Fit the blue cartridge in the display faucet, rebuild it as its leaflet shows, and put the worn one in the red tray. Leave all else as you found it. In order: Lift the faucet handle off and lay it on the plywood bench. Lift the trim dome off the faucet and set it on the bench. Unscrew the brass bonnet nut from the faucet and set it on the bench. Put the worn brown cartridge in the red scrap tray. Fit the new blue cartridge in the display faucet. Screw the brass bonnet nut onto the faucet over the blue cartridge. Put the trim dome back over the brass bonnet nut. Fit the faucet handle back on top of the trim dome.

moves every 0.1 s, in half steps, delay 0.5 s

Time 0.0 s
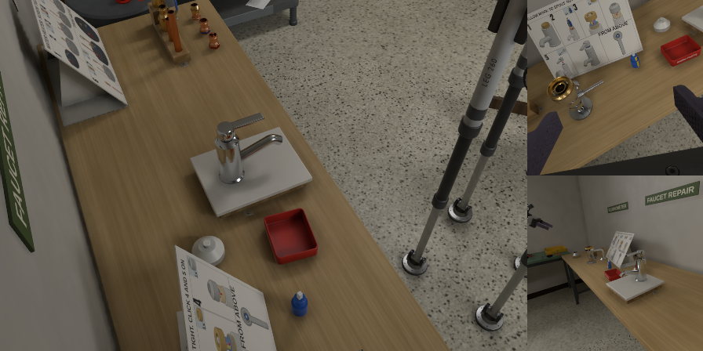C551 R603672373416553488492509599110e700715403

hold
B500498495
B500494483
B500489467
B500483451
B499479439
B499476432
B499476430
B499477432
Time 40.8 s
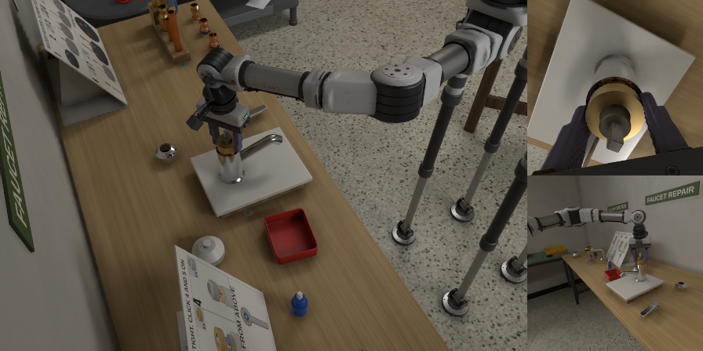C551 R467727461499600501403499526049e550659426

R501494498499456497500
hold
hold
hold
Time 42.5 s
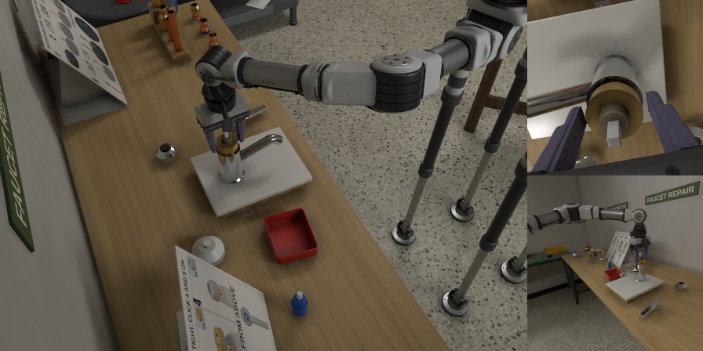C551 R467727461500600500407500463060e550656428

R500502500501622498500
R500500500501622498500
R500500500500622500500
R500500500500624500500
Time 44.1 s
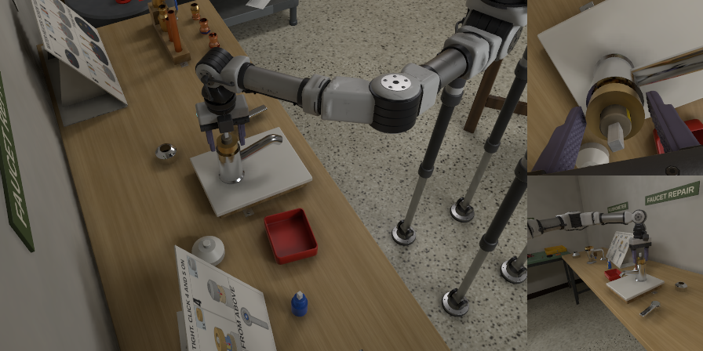C551 R467727461500600500599500512060e550665426

R500500500502620501500e502516496
R500502500500608500500
R500502500500588500500
R500500500500558500460
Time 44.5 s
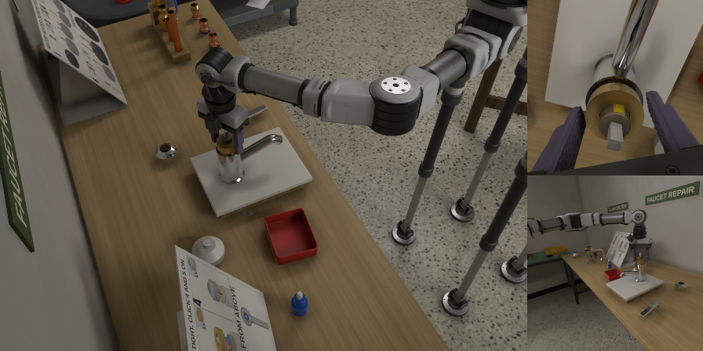C551 R467727461500600500574500433060e550667425

R500498500500528500460
R500500500500508500460
R500500500
hold
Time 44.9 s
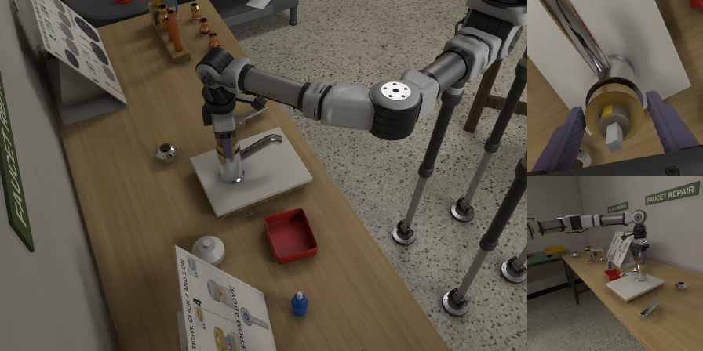C551 R467727461500600500504500400060e550669425

R500500500500500500460
R500500500500500500490
R500500500500500500490
R500500500500500500490
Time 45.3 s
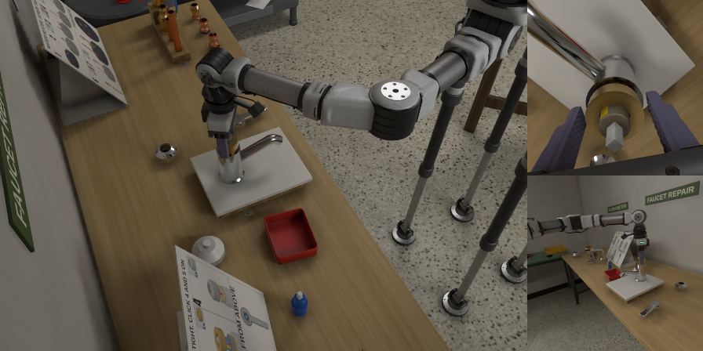C551 R467727461500600500485500401053e550669425

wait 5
R500500500500472500500
R500500500500444500500
R500500500500414500500
R500498500498394499500
R500498500498382499500
R500498500497378501500
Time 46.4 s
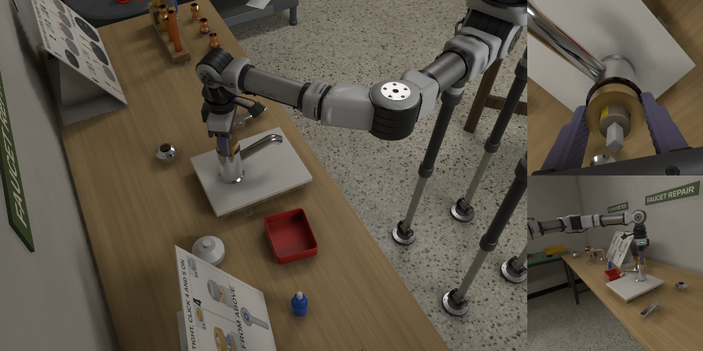C551 R467727461500600500486500401049e550669425

R500498500497378501500
R500498500498378499500
R500498500498376499500
R500498500498376499500
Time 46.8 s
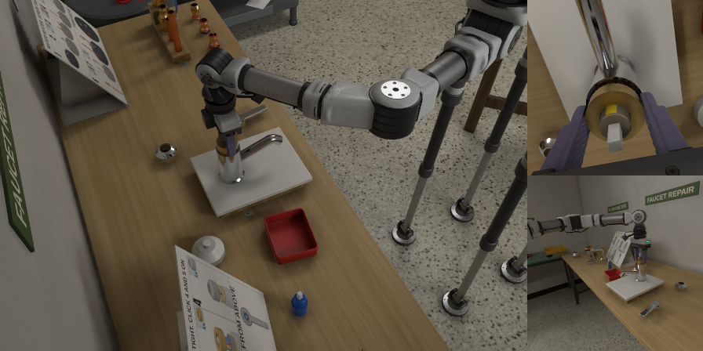C551 R467727461500600501548500412049e550669425

R500498500498378499500
R500496500498378499500
R500496500498378499500
R500496500498376499500
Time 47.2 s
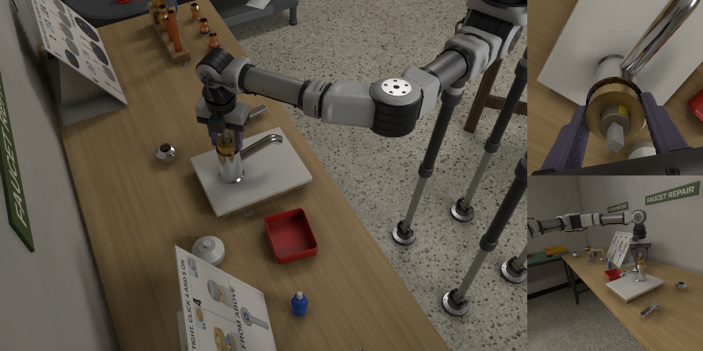C551 R467727461500600501599500489049e550667425

R500496500498376499500
R500496500498378499500
R500496500497378501500
R500496500497378501500
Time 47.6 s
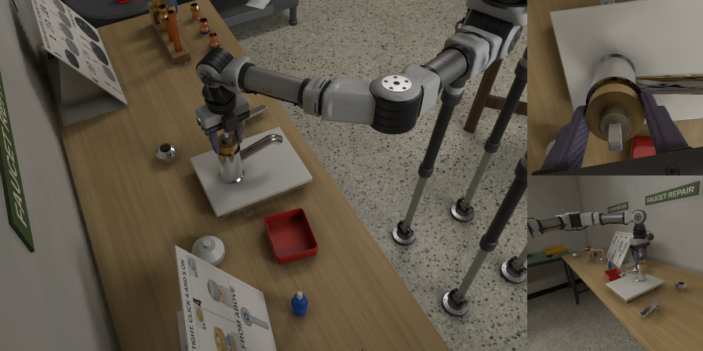C551 R467727461500600500580500559049e550666425

R500496500497376501500
R498494499497376501500
R498494499497378501500
R501494498497378501500
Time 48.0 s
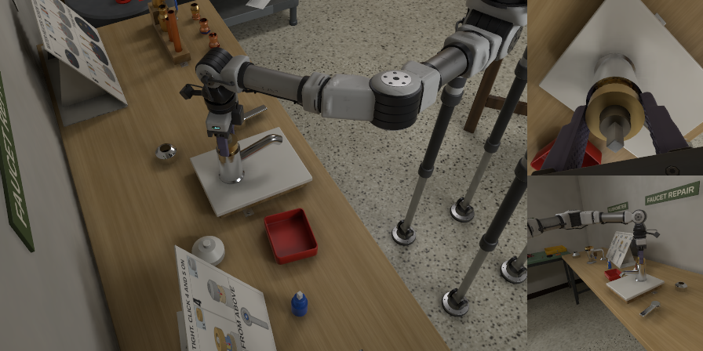C551 R467727461500600500508500600049e550664426

R501494498496378498500
R501494498496378498500
R500494500498378499500
R500494500498384499500
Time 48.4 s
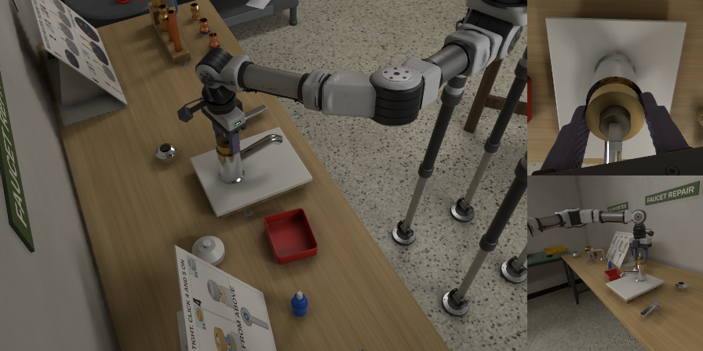C551 R467727461500600501422499563049e550661426

R501494498498402499500
R501494498498424499500
R501494498498456499500
hold
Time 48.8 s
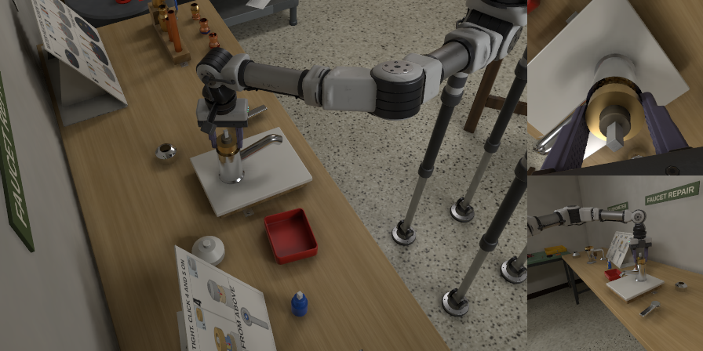C551 R467727461499600501400499494049e550658427

hold
hold
R500494500500500500510
hold
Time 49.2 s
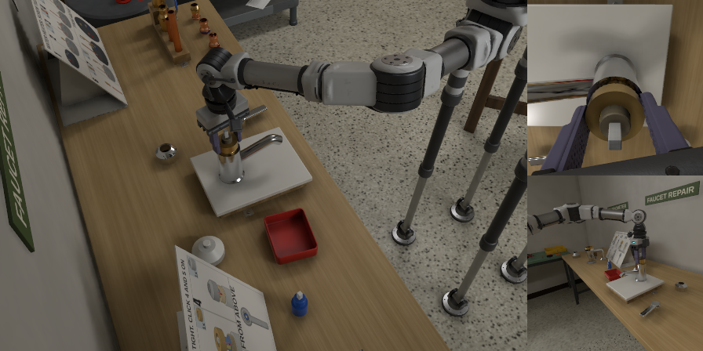C551 R467727461500600500423500436049e550655427

hold
hold
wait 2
R500502500501514498500
R500500500501540498500
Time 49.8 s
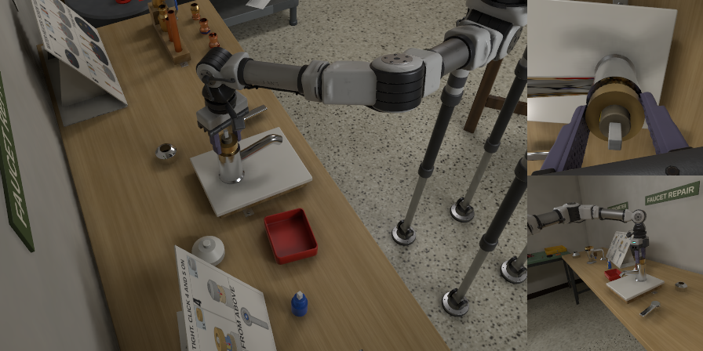C551 R467727461500600500425500434049e550655428

R500500500500570500500
R501502498500596500500
R503502499500612500500
R500502500500620500500
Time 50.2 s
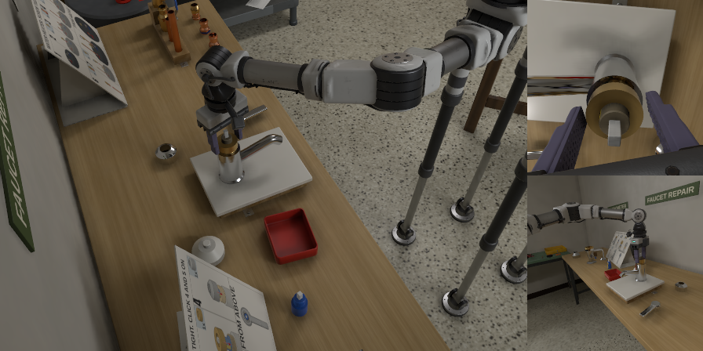C551 R467726461500600500425500434059e550655428

R499500502500622500500
R499500502501622498500
R500500500501622498500
R500502500501624498500
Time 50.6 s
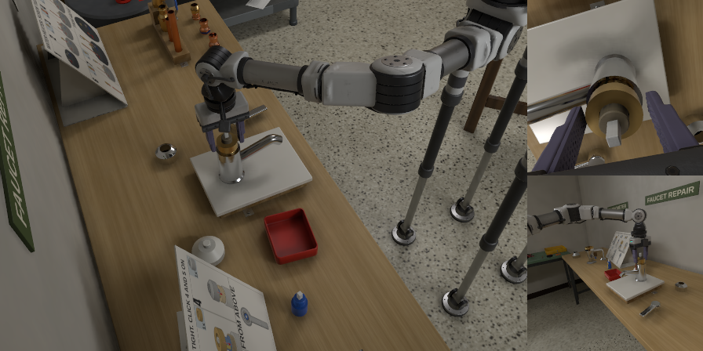C551 R467726461500600500404500472059e550656427

R500500500502624501500
R500500500502622501500
R500500500500622500500
R500502500501622498500
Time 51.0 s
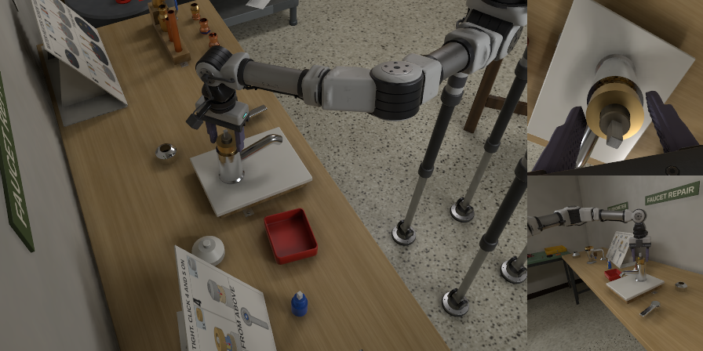C551 R467726461500600500415500553059e550659427

R500500500501622498500
R500500500500622500500
R500500500500624500500
R500502500501624498500e498518499
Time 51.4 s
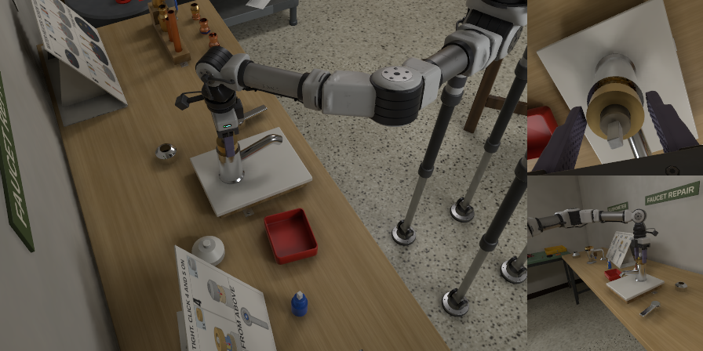C551 R467726461500600500485500599059e550662426

R500502500501622498500
R500500500503622499500
R500500500503622499500
R500500500500622500500
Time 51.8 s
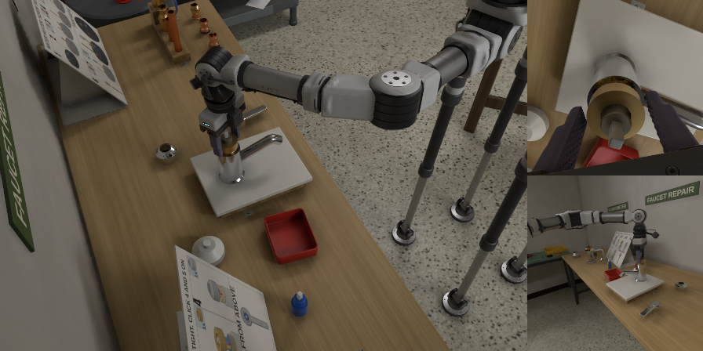C551 R467727461500600500564500577059e550664426

R500502500500622500500
R500500500500622500500
R500500500501622498500
R500500500501620498500
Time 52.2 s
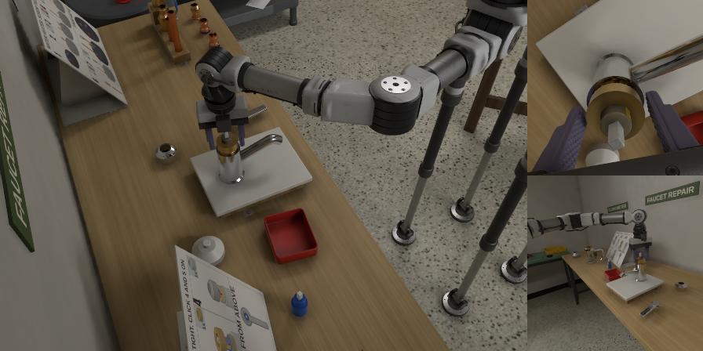C551 R467727461500600500600500501059e550666425

R500502500500608500500
R500500500500588500500
R500500500500560500460
R500500500500528500460
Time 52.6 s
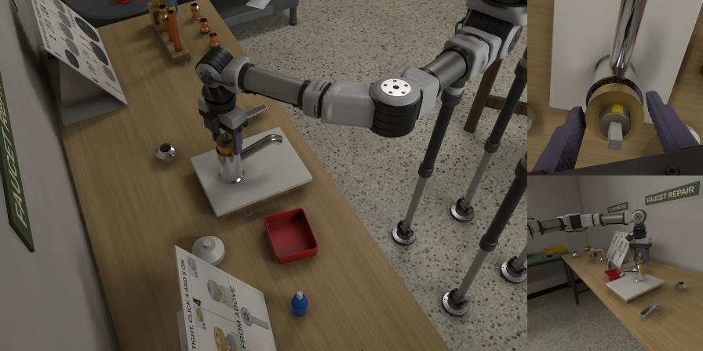C551 R467727461500600500558500419059e550668425

R500500500500508500460
R500500500500500500460
R500500500500500500490
R500500500500500500490
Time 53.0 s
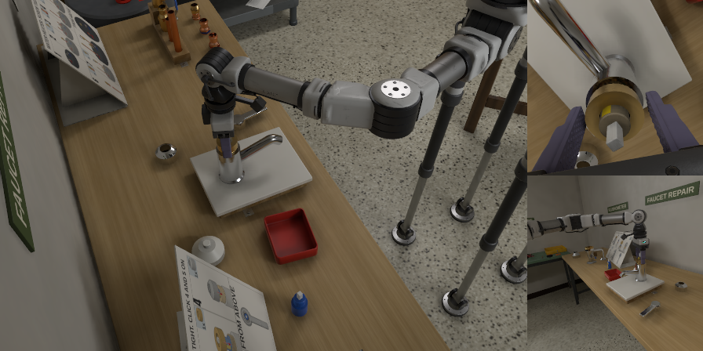C551 R467727461500600500498500400059e550668425

R500500500500500500490
hold
hold
hold
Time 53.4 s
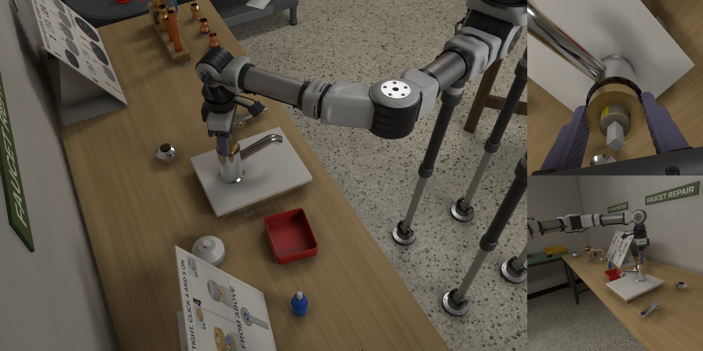C551 R467727461500600500485500401050e550669425

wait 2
R500500500500472500500
R500500500500442500500
R500500500500412500500
R500498500500394500500
R500498500500384500500
R500498500499380502500
R500498500497378501500
R500498500497376501500
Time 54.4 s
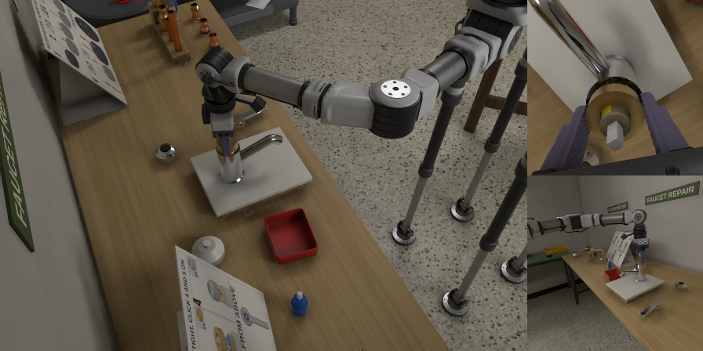C551 R467727461500600500511500401050e550668425

R500498500499376502500
R500498500500378500500
R500498500498378499500e499498502
R500498500497378501500
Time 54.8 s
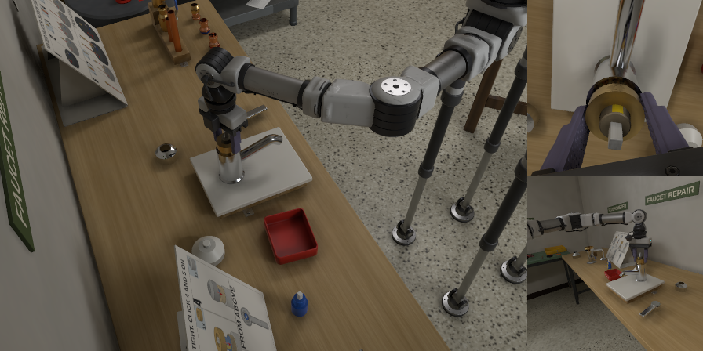C551 R467727461500600500580500439050e550667425

R500496500497376501500
R500496500499376502500
R500496500497378501500
R500496500497378501500
